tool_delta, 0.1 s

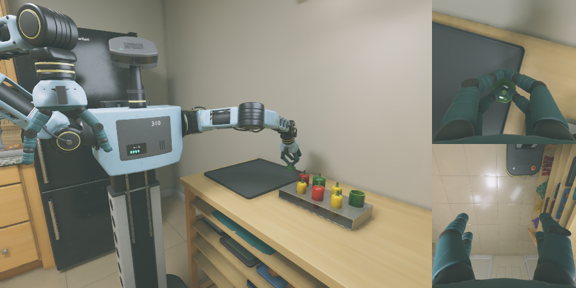R -295 111 435, 0 100 0, 80 0 60, 112, tips 19 -66 131, 19 66 131, -19 66 131, -19 -66 131. L 392 361 1117, 31 87 38, 77 0 -63, 0, tips 18 7 130, 19 -6 130, -19 -10 131, -19 10 131. Base. Camera 1330, 0 23 97, 100 1 0

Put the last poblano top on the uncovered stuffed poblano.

R500500500 L503537456493497514500t500498499i500503498m500505498r500495498
